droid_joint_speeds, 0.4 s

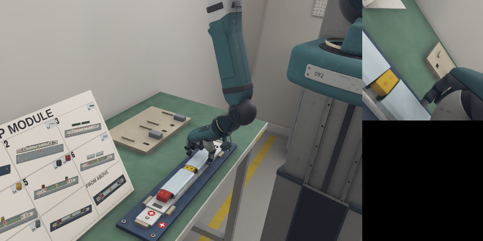R joints 92 81 123 -64 -19, 53 -348 40, -20 -6 -98, 24 -97 1, 29, tips 14 16 124, 15 74 125, 6 45 63. Torso joints 936. Base. Camera 818 180 606, -70 -57 -43, -66 75 9

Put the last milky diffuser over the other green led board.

[0.00, 0.00, 0.00, 0.00, 0.00, 0.63, -0.002, -0.022, 0.000, -0.002, 0.022, 0.001, 0.000, 0.000, 0.000, 0.000, 0.000, 0.000, 0.000]
